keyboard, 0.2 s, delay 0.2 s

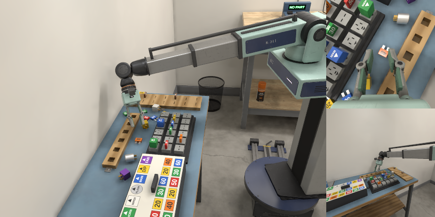R -152 684 954, 20 77 -60, -95 0 -32, 32. Base. Camera 1588, -3 54 84, 100 6 0

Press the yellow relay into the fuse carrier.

B -7 -35 0.0
